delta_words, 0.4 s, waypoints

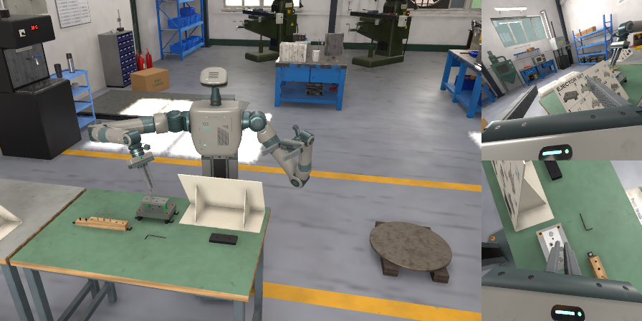R -462 965 1691, 32 91 -27, -65 0 -76, 11. L 163 818 1733, -72 7 -69, -68 13 72, 128. Base. Camera 2002, 0 44 90, 100 1 0

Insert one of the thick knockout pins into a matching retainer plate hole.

R down 13 near 1 tipnear 1 tipleft 1 close 11 L right 0 B500500500
